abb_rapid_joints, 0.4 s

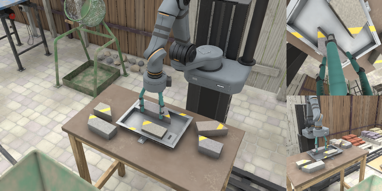R joints 35 -27 9 143 -9 33 -105, 401 -123 45, -1 -1 -100, 100 -1 -1, 96. Torso joints 673. Camera 1208 308 853, -67 -41 -62, -51 86 -2
MoveAbsJ [35.0,-26.8,8.6,143.4,-9.2,33.1,-105.5], vmax, fine, tool0;
g_MoveTo 96.0;
Set_torso [673.3];

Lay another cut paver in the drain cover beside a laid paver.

MoveAbsJ [37.8,-25.8,6.9,135.8,-12.0,44.0,-112.4], vmax, fine, tool0;
